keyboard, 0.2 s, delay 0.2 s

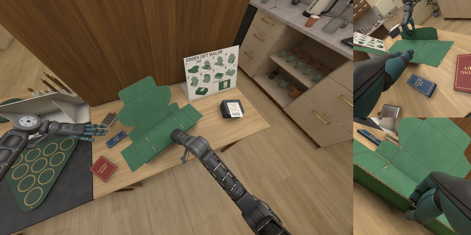R -9 675 233, -12 99 12, -66 -17 73, 6, tips 15 36 125, 21 58 126, 4 56 126, -13 58 122. L -472 607 222, 8 100 3, -97 9 -21, 28, tips 56 -104 75, 27 -144 96, 4 -150 106, -18 -145 97. Base. Head 0 60. Camera 1504, 0 87 50, 100 0 0

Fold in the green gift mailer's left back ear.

R> r3 s3 e1 x6 thumb 0 5 -3 index 0 -2 -2 middle 0 0 -1 ring 0 -4 0 L> d5 f2 w5
